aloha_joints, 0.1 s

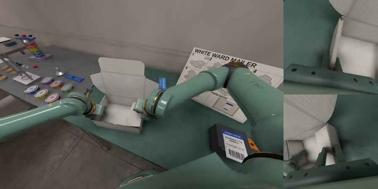R joints 87 38 -98 138 77 -102 167, 387 -93 87, 45 14 -88, -44 -83 -35, 27. L joints 75 41 -89 112 73 -79 73, 493 120 28, 38 -20 -90, -45 -89 0, 9. Torso joints 328. Base. Head -16 48. Camera 142 -21 503, 65 -18 -74, -27 -96 0
[1.315, 0.713, -1.546, 1.961, 1.271, -1.384, 1.271, 0.08, 1.510, 0.655, -1.705, 2.405, 1.351, -1.776, 2.907, 0.25, 0.328, 0.000, 0.000, 0.000, -0.278, 0.838]

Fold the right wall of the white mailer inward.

[1.298, 0.710, -1.549, 1.945, 1.256, -1.359, 1.256, 0.06, 1.516, 0.530, -1.764, 2.305, 1.463, -1.951, 2.988, 0.24, 0.327, 0.000, 0.000, 0.000, -0.276, 0.838]
